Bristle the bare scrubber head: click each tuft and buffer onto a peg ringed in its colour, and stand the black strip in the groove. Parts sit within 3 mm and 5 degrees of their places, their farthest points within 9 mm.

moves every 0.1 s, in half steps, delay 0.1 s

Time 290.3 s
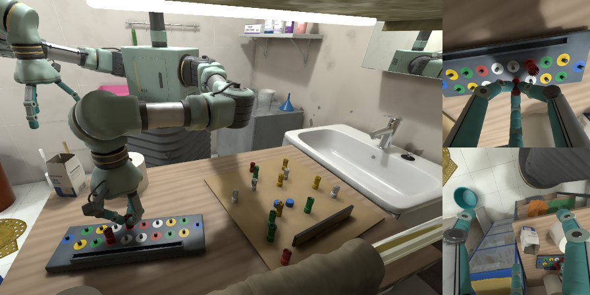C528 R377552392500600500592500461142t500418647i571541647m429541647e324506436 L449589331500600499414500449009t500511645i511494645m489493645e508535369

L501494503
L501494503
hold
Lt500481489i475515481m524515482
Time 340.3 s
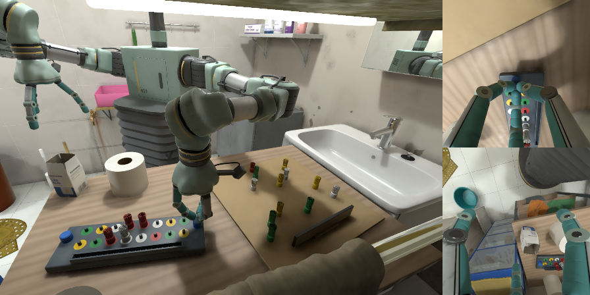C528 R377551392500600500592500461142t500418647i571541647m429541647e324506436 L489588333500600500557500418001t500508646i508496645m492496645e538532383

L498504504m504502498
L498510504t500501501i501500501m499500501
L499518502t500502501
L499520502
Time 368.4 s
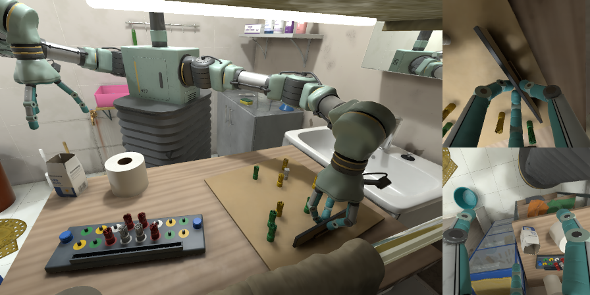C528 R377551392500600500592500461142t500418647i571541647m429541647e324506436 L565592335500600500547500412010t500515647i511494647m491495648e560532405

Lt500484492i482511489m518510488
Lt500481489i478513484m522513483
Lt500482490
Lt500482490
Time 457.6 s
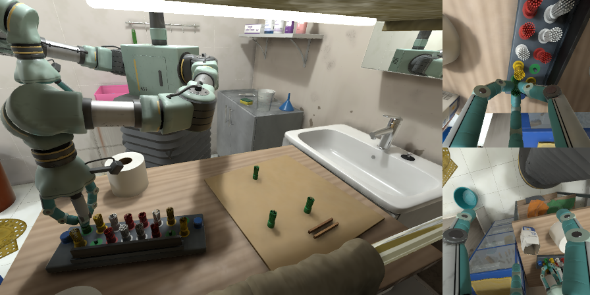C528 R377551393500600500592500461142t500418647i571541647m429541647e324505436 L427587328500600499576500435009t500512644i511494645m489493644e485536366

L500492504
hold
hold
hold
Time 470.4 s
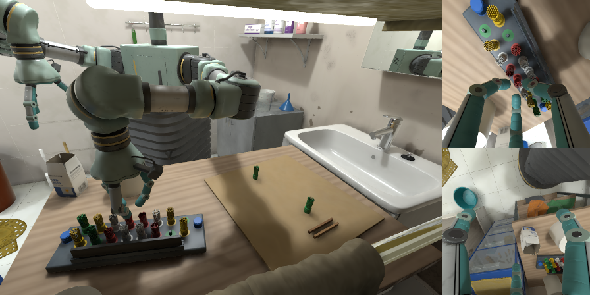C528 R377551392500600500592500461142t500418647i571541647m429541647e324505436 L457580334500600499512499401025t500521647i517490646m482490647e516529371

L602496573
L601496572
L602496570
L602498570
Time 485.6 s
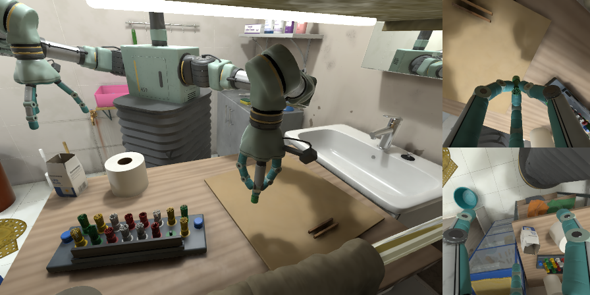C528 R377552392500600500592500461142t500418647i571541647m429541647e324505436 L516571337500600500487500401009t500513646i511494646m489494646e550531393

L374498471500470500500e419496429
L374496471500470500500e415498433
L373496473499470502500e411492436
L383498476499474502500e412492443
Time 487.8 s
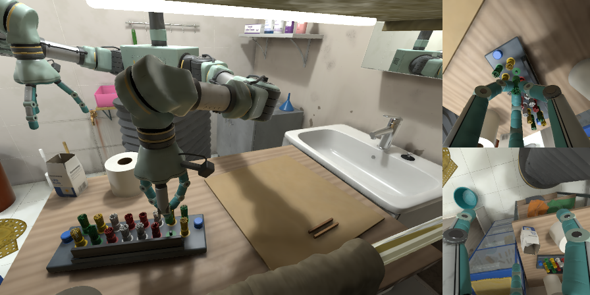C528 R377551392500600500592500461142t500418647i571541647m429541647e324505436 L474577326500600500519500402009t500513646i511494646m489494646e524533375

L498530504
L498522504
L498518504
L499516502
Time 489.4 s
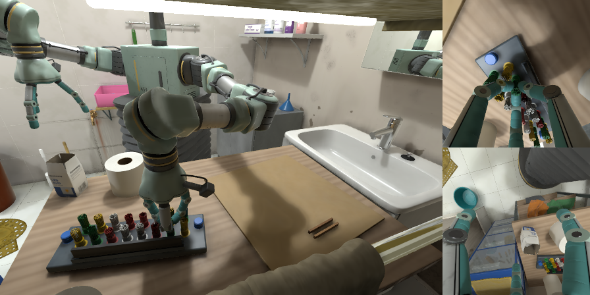C528 R377551393500600500592500461142t500418647i571541647m429541647e324505436 L474587326499600499519499402009t500512645i511493645m489494645e524539375

hold
L501530503
L500516504
L500502504
L500496504
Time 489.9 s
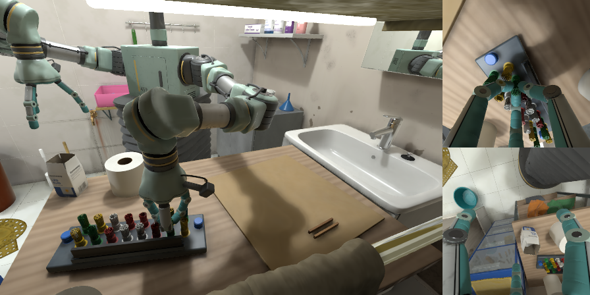C528 R377552392500600500592500461142t500418647i571541647m429541647e324505436 L474587326500600499519499402009t500512645i511493645m489494645e524538375

L500492504
L500492504
hold
hold
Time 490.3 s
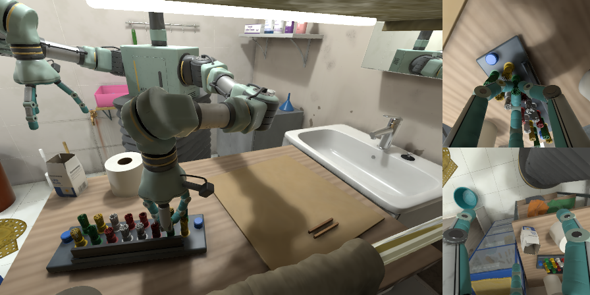C528 R377552392500600500592500461142t500418647i571541647m429541647e324505436 L474586326500600500518500402009t500512645i511493646m489494646e524538375

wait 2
L499496502t500488494i484509491m516509491
L499498502t500501500i499500500m501500500
Lt500501500i501499500m499499500
L498496504t500502499i502499499m498499499
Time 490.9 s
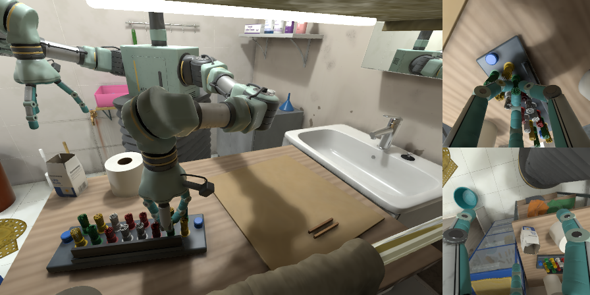C528 R377551392500600500592500461142t500418647i571541647m429541647e324505436 L474586326500600500518500402013t500514646i512492647m487492647e524538375

L499488502t500503499i502499499m498499499
L498476504
L500458509t500501500
L500446518t500504500i504498500m496498500
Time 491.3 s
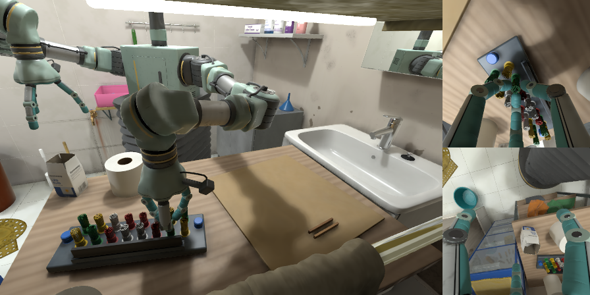C528 R377552392500600500592500461142t500418647i571541647m429541647e324505436 L474583326500600500518500402018t500517645i514491646m486491646e524536375

L504438542t500511501i510495501m490494501
L505442567i510495501
L508458593t500507501
L508474602m497498500
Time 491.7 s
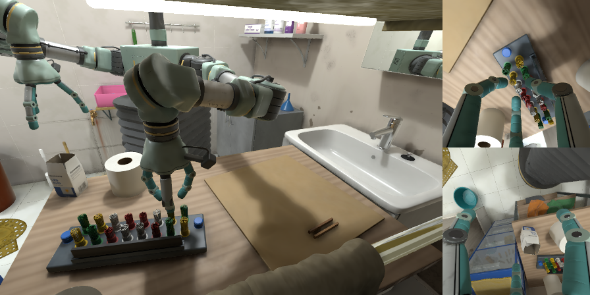C528 R377551392500600500592500461142t500418647i571541647m429541647e324505436 L475573336500600500518500402039t500527646i524486647m476486647e530531378

L508488597t500502500
L506494583
L504498560t500501500
L501500538
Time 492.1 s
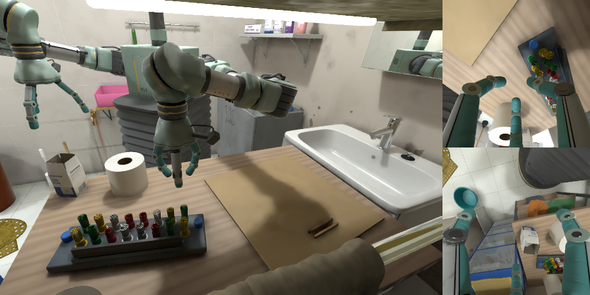C528 R377551392500600500592500461142t500418647i571541647m429541647e324505436 L476572351500600499519499402041t500529646i525486647m475485646e537532382

L499498520
hold
L500496504
hold
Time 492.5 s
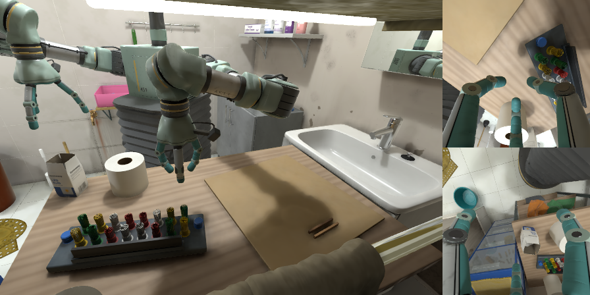C528 R377552392500600500592500461142t500418647i571541647m429541647e324505436 L476572354500600500518500402042t500529646i525486647m475485646e538532383

hold
hold
hold
hold
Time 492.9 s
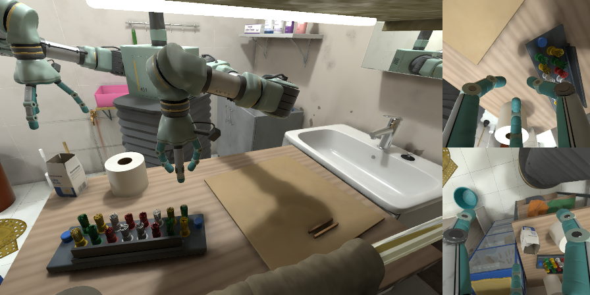C528 R377551392500600500592500461142t500418647i571541647m429541647e324505436 L477572354500600500518500402042t500529646i525486647m475485646e538532383

hold
hold
hold
hold
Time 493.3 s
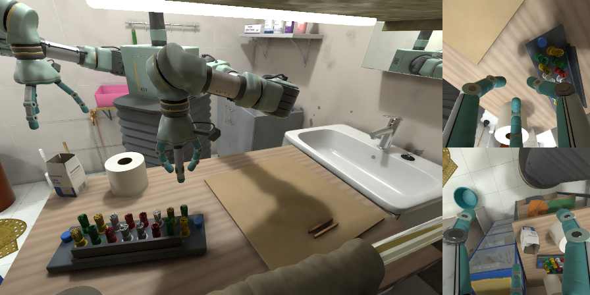C528 R377551392500600500592500461142t500418647i571541647m429541647e324505436 L477572354500600500518500402042t500529646i525486647m475485646e538532383

done
